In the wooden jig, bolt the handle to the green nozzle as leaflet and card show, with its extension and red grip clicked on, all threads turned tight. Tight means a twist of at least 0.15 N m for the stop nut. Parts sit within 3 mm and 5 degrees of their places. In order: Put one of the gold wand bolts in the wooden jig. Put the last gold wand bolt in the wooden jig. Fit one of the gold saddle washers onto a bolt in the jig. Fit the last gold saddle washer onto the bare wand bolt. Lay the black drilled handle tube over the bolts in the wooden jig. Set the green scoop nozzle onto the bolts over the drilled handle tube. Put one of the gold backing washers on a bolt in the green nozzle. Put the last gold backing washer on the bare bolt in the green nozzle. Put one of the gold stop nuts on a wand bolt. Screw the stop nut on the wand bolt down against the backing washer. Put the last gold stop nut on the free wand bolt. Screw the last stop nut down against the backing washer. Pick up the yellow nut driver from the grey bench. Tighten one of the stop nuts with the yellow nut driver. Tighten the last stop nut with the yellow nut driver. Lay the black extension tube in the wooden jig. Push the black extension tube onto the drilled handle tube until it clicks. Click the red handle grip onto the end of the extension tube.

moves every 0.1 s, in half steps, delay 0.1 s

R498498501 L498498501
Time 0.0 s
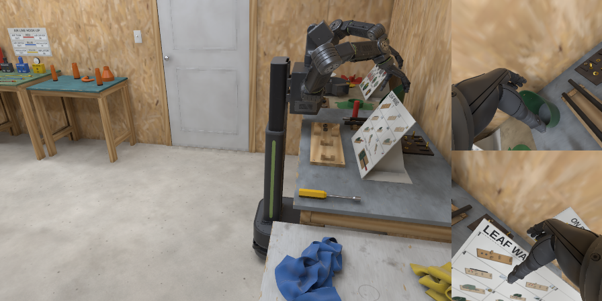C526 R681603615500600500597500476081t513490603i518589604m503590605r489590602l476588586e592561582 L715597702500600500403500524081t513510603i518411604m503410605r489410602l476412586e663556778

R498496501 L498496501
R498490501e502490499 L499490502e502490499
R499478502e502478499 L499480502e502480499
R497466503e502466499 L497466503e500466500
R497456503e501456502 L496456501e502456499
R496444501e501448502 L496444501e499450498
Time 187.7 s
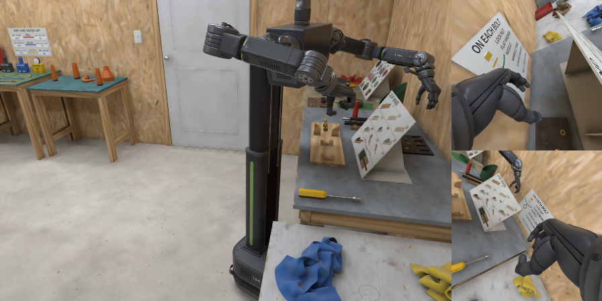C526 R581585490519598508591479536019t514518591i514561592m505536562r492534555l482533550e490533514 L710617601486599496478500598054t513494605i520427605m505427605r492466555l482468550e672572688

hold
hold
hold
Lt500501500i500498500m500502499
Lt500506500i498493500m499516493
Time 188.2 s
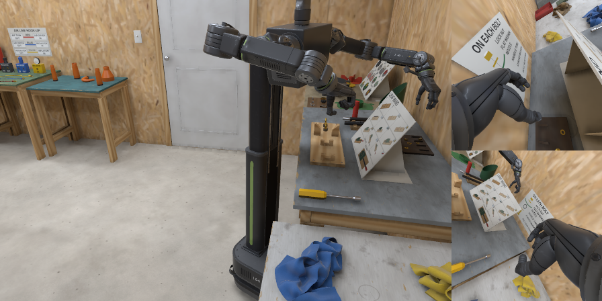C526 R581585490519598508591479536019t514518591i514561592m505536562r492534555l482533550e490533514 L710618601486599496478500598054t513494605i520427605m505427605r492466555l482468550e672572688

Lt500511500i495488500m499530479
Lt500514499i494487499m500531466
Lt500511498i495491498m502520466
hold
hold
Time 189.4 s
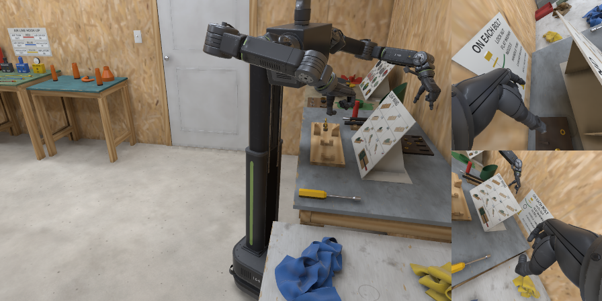C526 R581585490519598508591479536019t514518591i514561592m505536562r492534555l482533550e490533514 L710617601486599496478501598061t513511603i513412604m505463563r492466555l482468550e672572688

E619497
E638496
E644496
E638496
E618497
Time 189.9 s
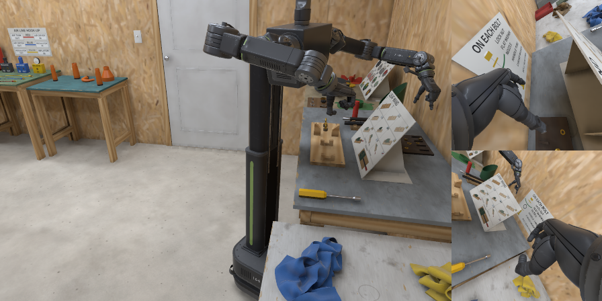C526 R581585490519598508591479536019t514518591i514561592m505536562r492534555l482533550e490533514 L710617601486599496478501598061t513511603i513412604m505463563r492466555l482468550e672572688

E588498
hold
hold
hold
hold
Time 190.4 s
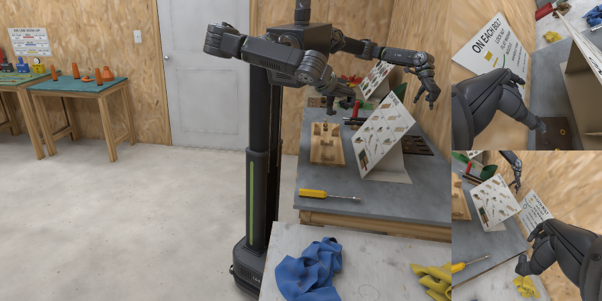C526 R581585490519598508591479536019t514518591i514561592m505536562r492534555l482533550e490533514 L710617601486599496478501598061t513511603i513412604m505463563r492466555l482468550e672572688

hold
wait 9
L507510518500500502500t500492501i500503501
L519524537500502504500t500489499i500508500
L532542561500502506500t500486494i500512494
L539556577498502506500t500487487i500512489
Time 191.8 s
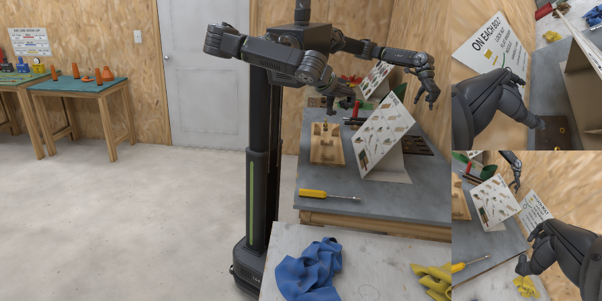C526 R581585490519598508591479536019t514518591i514561592m505536562r492534555l482533550e490533514 L711619603485599496479500598052t513504604i513416605m505463563r492466555l482468550e672572688

L545570590t500490488i500510487
L543582596500502504500t500490492i500510492
L531596591t501490497i501510496
L517606581502500500500t500497499i500502499m500500499l501500499
L502620554502498496500i500502500l501500500
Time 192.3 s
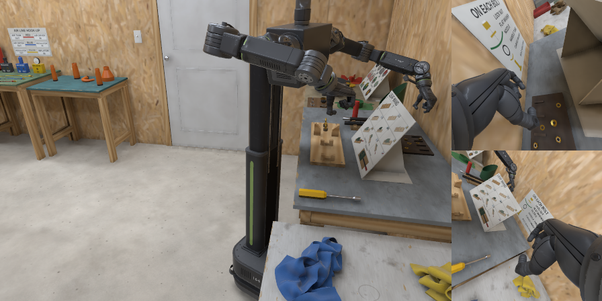C526 R581585490519598508591479536019t514518591i514561592m505536562r492534555l482533550e490533514 L720635621481598496480500598024t513486591i513435592m505463563r492466555l482468550e670575691

L489628526502498494500t500498500i500503500
L484626497502498492500
L483618481502498492500m500500501
L487600480502498492500i500503499m499500500
L490580486t500494499i501507498m500500498r500500498l500500498
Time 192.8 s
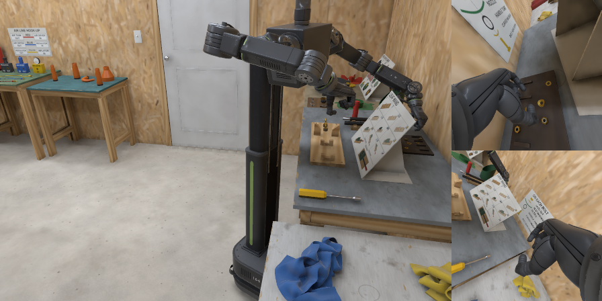C526 R581585490519598508591479536019t514518591i514561592m505536562r492534555l482533550e490533514 L719661626484599496479500598019t514483591i514439592m505463562r492466555l482468550e667586686

L494550492t500499500i500499500m500500501r500500501l500499500
Lt500501500m500500501r500500501
Lr500500501l500500501
hold
hold
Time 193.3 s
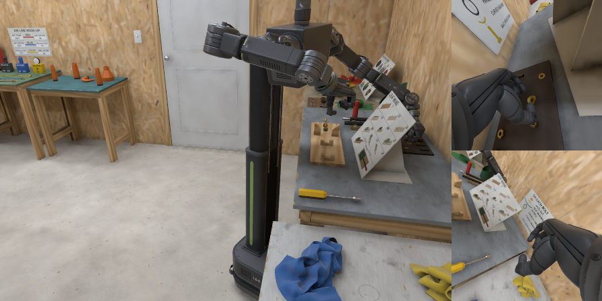C526 R581585490519598508591479536019t514518591i514561592m505536562r492534555l482533550e490533514 L718672624486599497479500598018t514482590i514439591m505463563r492466556l482467550e666592681

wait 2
L500500500
L500504498500504500500
L500508498500506500500
L498510498
L498512500
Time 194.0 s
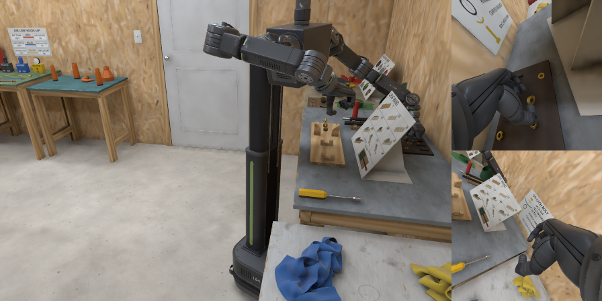C526 R581585490519598508591479536019t514518591i514561592m505536562r492534555l482533550e490533514 L718673624486599498481500598018t514482590i514439591m505463563r492466555l482467550e666593680

L498512500500502498500
L500512502
L500510502
L500510502
L498512500
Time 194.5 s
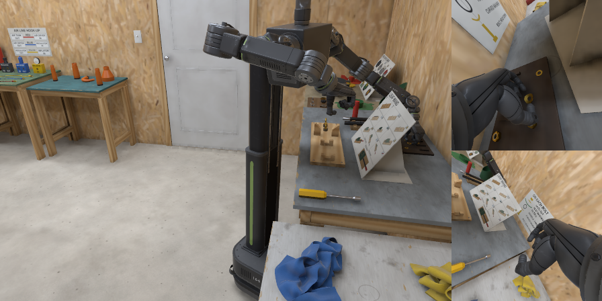C526 R581585490519598508591479536019t514518591i514561592m505536562r492534555l482533550e490533514 L718676624487599498482500598018t514482590i514439591m505463563r492466556l482467550e666595677

L498510500
L498498502
hold
hold
hold
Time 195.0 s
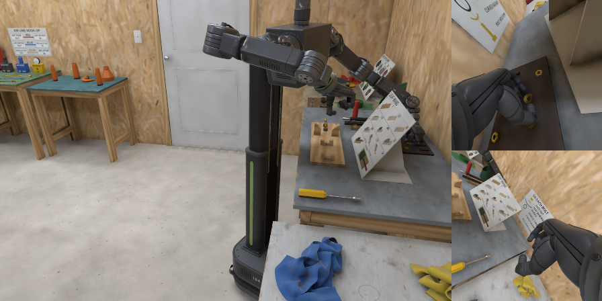C526 R581585490519598508591479536019t514518591i514561592m505536562r492534555l482533550e491533514 L718676624487599498482499598019t514482590i514439591m505463563r492466556l482467550e666595677

Lt500499500
hold
Li500501500
Lt500495500i500505500
hold
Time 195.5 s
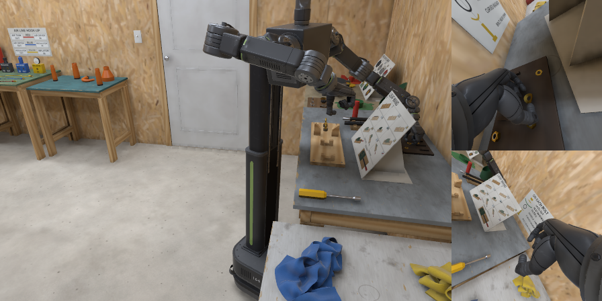C526 R581585490519598508591479536019t514518591i514561592m505536562r492534555l482533550e490533514 L718676624487599498482500598018t514482590i514440591m505463563r492466556l482467550e666595677

Li501505500
Lt500498500i500505500
Lt500498500i500505500
Lt500498500i500505500
Lt501497500i501505500
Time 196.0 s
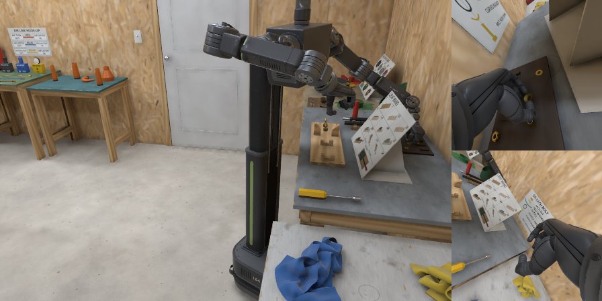C526 R581585490519598508591479536019t514518591i514561592m505536562r492534555l482533550e490533514 L718676624487599498482500598009t514477591i515447592m505463562r492466556l482467550e666595677

Lt501497500i501505500
Lt500501499i500501499
Lt500498498i500503498m500500499r500500499l500500499
L498502502t500495497i501505496m500500497r500500497l500500498
Lt500493498i501506497l501500498
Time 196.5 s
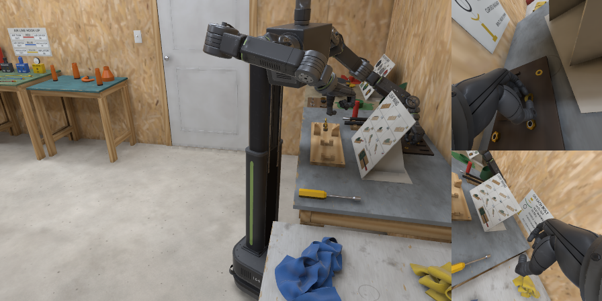C526 R581585490519598508591479536019t514518591i514561592m505536562r492534555l482533550e490533514 L718676624487599498482500598005t515475590i515451591m505464562r492466555l482467550e666595677

Lt500501501i500499501m501500500r500500499l501500500
Lt500498502i500502503m500500503r500500502l500500502
Lt500498502
Li500504501l500500501
Lt500496500i500504500
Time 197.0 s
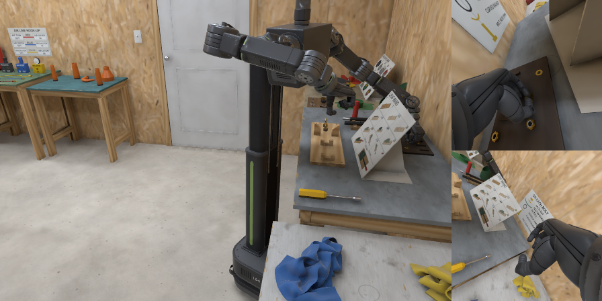C526 R581585490519598508591479536019t514518591i514561592m505536562r492534555l482533550e490533514 L718676624487599498482500598000t514470590i516455592m505464562r492466555l482467550e666595677

Lt500496500
L498496502t500504500i499492500
L498488502t500511501i498483499
L498478502t500513500i498481499
L498472502i499490500
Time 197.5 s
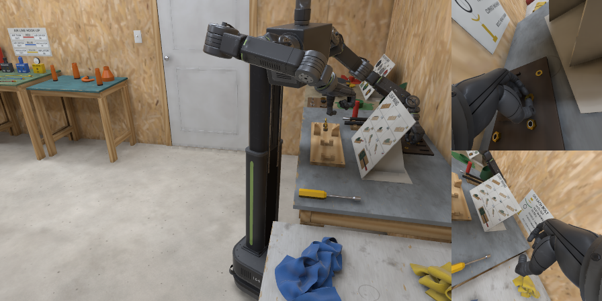C526 R581585490519598508591479536019t514518591i514561592m505536562r492534555l482533550e491533514 L718675624487599498482500598007t514474591i515446591m505464563r492466555l482467550e666595678

L498472502
hold
Li500501500
hold
L500498500
hold
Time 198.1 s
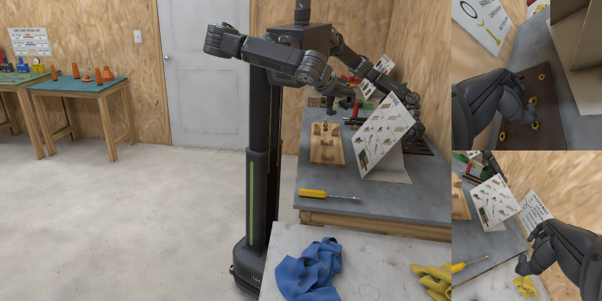C526 R581585490519598508591479536019t514518591i514561592m505536562r492534555l482533550e490533514 L718671624487599498482500598016t514481591i514440591m505464563r492466555l482467550e667592681

hold
hold
L498500502500498500500
L496504502500490500500
L496508504500486500500
L494510504498486500500
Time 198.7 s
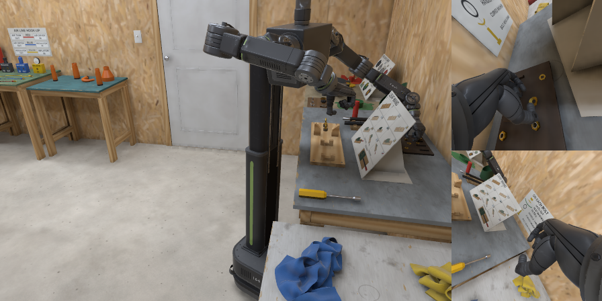C526 R581585490519598508591479536019t514518591i514561592m505536562r492534555l482533550e490533514 L718671624487599497479500598016t514481591i514440591m505464563r492466555l482467550e666592681

L496510504
L498510502500496500500
L498512500
L498512500
L498512502
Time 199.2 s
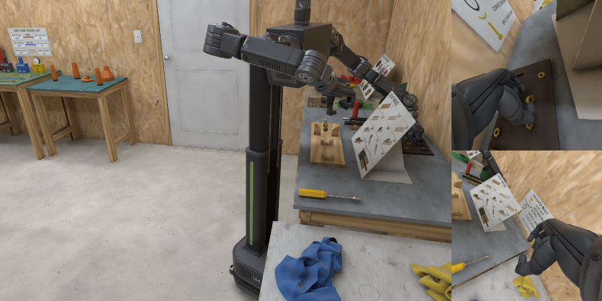C526 R581585490519598508591479536019t514518591i514561592m505536562r492534555l482533550e490533514 L718674624487599496474500597016t514481591i514440591m505464563r492466555l482467550e666593681

L498510502
L498510502
L498510502
L500510500
hold
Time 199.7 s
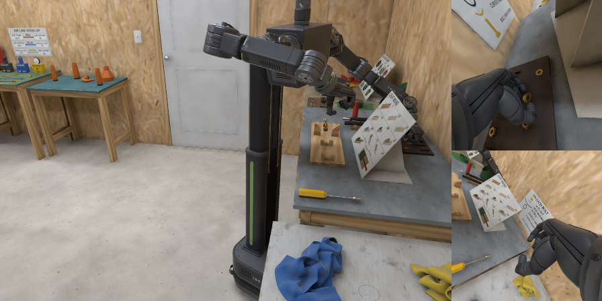C526 R581585490519598508591479536019t514518591i514561592m505536562r492534555l482533550e490533514 L718676624487599497474500597016t514481590i514440591m505464563r492466555l482467550e665594680

L498498502
Lt499500501
L500498502
hold
hold
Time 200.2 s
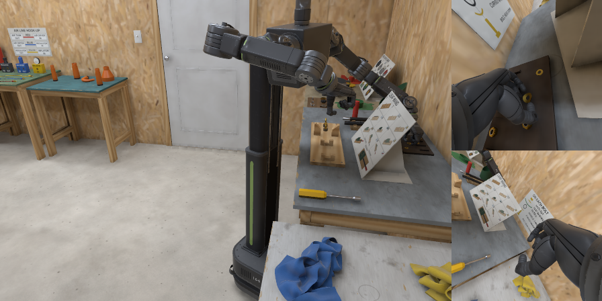C526 R581585490519598508591479536019t514518591i514561592m505536562r492534555l482533550e491533514 L718676624487599497474500597016t514481591i514440591m505464563r492466555l482467550e665594680

hold
Lt500495500i500505500
hold
Lt501496500
Lt501498500i501505500
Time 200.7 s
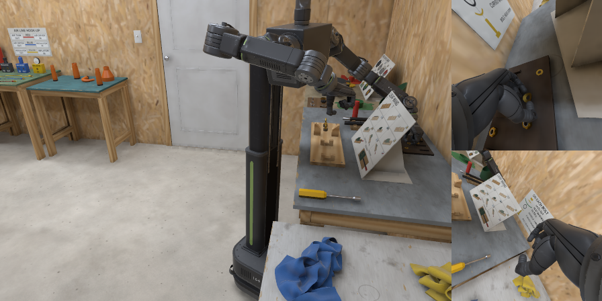C526 R581585490519598508591479536019t514518591i514561592m505536562r492534555l482533550e491533514 L718676624487599497474500597010t514477591i514444591m505464563r492466555l482467550e665595680

Li501505500
Lt500498500
Lt500497500i500501500
Lt500500499i500502499m500500499
L498502500t500498498i500504498m500500498r500500498l500500498
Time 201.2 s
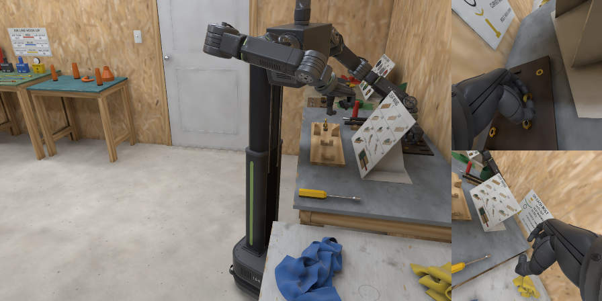C526 R581585490519598508591479536019t514518591i514561592m505536562r492534555l482533550e490533514 L718676624487599497474500597007t515475591i515448592m505464563r492466555l482467550e665594680

Lm500500497
Lt500496498i501505498m500500497r500500497
L498500502t500495498i501506498m500500497l501500498
Lt500494498m500500497r500500498
Li501507497r500500498l501499498
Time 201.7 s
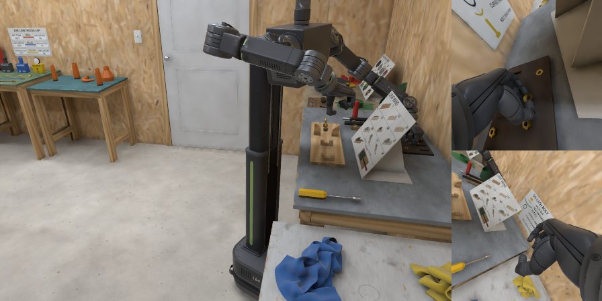C526 R581585490519598508591479536019t514518591i514561592m505536562r492534555l482533550e491533514 L718676624487599497474500597007t515475590i515448592m505464559r492466552l482467547e665595679

Lm500500497r500500498l500500498
hold
Lm500500498r500500498l500500498
Lm500500498
L498498502
L498486502m500499498r500499499l500499499
